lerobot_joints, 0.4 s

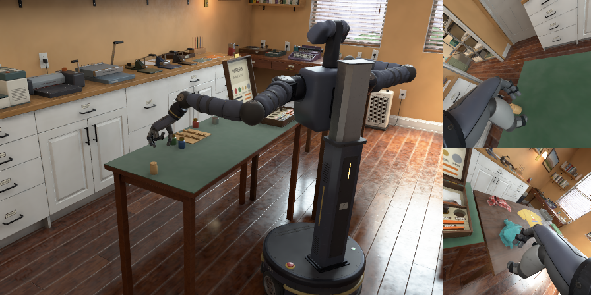R joints 124 84 -118 120 60 -61 53, 520 -399 983, 17 -3 -98, 97 -16 18, 39, tips 15 20 124, 24 74 126, 7 74 125, -10 40 66, -21 39 59. L joints 97 133 -95 100 58 -65 51, 154 761 893, 0 0 -100, -22 -97 0, 43, tips 15 -18 124, 24 -76 126, 6 -76 125, -10 -40 66, -22 -39 59. Torso joints 614. Base. Camera -1413 1160 1510, 85 -37 -37, -39 -92 3
{"right_j1.pos": 123.9, "right_j2.pos": 84.3, "right_j3.pos": -117.6, "right_j4.pos": 119.8, "right_j5.pos": 60.1, "right_j6.pos": -61.4, "right_j7.pos": 52.6, "right_grip.pos": 41, "right_thumb_x.pos": 14.8, "right_thumb_y.pos": 19.6, "right_thumb_z.pos": 124.3, "right_index_x.pos": 24.0, "right_index_y.pos": 73.9, "right_index_z.pos": 125.6, "right_middle_x.pos": 6.5, "right_middle_y.pos": 74.0, "right_middle_z.pos": 125.3, "right_ring_x.pos": -10.3, "right_ring_y.pos": 40.1, "right_ring_z.pos": 65.8, "right_little_x.pos": -21.4, "right_little_y.pos": 39.2, "right_little_z.pos": 59.2, "left_j1.pos": 97.0, "left_j2.pos": 132.6, "left_j3.pos": -95.4, "left_j4.pos": 100.3, "left_j5.pos": 57.6, "left_j6.pos": -65.4, "left_j7.pos": 51.1, "left_grip.pos": 45, "left_thumb_x.pos": 15.3, "left_thumb_y.pos": -17.9, "left_thumb_z.pos": 124.0, "left_index_x.pos": 23.7, "left_index_y.pos": -76.3, "left_index_z.pos": 125.6, "left_middle_x.pos": 6.0, "left_middle_y.pos": -76.3, "left_middle_z.pos": 125.1, "left_ring_x.pos": -9.8, "left_ring_y.pos": -40.3, "left_ring_z.pos": 65.8, "left_little_x.pos": -21.6, "left_little_y.pos": -38.9, "left_little_z.pos": 59.4, "t1.pos": 613.6, "forward.pos": 0.0, "left.pos": 0.0, "turn_left.pos": 0.0}

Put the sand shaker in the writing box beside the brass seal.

{"right_j1.pos": 123.9, "right_j2.pos": 84.2, "right_j3.pos": -117.6, "right_j4.pos": 119.8, "right_j5.pos": 60.1, "right_j6.pos": -61.4, "right_j7.pos": 52.6, "right_grip.pos": 41, "right_thumb_x.pos": 15.0, "right_thumb_y.pos": 19.5, "right_thumb_z.pos": 124.3, "right_index_x.pos": 23.9, "right_index_y.pos": 73.6, "right_index_z.pos": 125.6, "right_middle_x.pos": 6.5, "right_middle_y.pos": 73.6, "right_middle_z.pos": 125.2, "right_ring_x.pos": -10.4, "right_ring_y.pos": 40.1, "right_ring_z.pos": 65.7, "right_little_x.pos": -21.6, "right_little_y.pos": 39.5, "right_little_z.pos": 58.6, "left_j1.pos": 97.1, "left_j2.pos": 133.1, "left_j3.pos": -96.2, "left_j4.pos": 96.9, "left_j5.pos": 57.2, "left_j6.pos": -63.6, "left_j7.pos": 50.6, "left_grip.pos": 45, "left_thumb_x.pos": 15.5, "left_thumb_y.pos": -17.7, "left_thumb_z.pos": 124.1, "left_index_x.pos": 23.6, "left_index_y.pos": -76.4, "left_index_z.pos": 125.6, "left_middle_x.pos": 6.0, "left_middle_y.pos": -76.3, "left_middle_z.pos": 125.0, "left_ring_x.pos": -9.9, "left_ring_y.pos": -40.2, "left_ring_z.pos": 65.8, "left_little_x.pos": -21.6, "left_little_y.pos": -39.0, "left_little_z.pos": 59.5, "t1.pos": 613.6, "forward.pos": 0.0, "left.pos": 0.0, "turn_left.pos": 0.0}
